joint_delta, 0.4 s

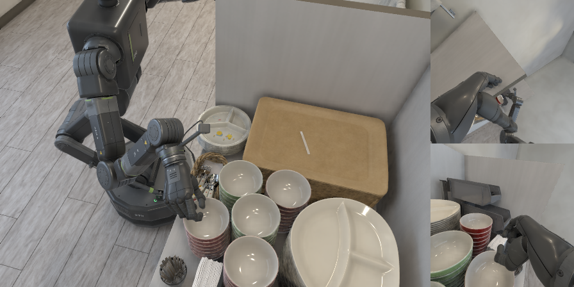R joints 19 40 27 120 -8 -96 63, 414 -606 259, 52 -32 -79, 1 -92 38, 8, tips 18 30 107, 18 64 108, 6 43 74, -10 40 66, -21 39 60. L joints 53 56 -29 131 114 -30 69, 344 53 443, -38 -92 6, -93 37 -4, 96, tips 15 12 123, 21 -106 124, 4 -106 125, -13 -107 122, -28 -104 102. Torso joints 256. Camera 492 -954 983, -8 61 -78, 99 13 0

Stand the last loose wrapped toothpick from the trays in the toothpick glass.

R538546353522540524392500t500500500i500500500m500500500r500500500l499500499 L499500500500500500499500
